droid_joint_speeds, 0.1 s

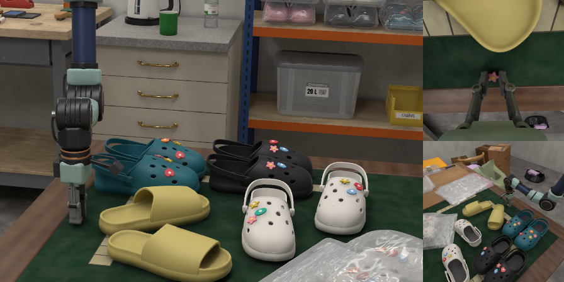R joints 76 6 102 0 -108 -76, 92 -364 22, 0 0 -100, 1 -100 0, 22. Torso joints 241. Camera 572 -1741 705, -13 94 -33, 99 14 3

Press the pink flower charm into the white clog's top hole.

[0.00, 0.00, 0.00, 0.00, 0.00, 0.00, 0.67, 0.000]
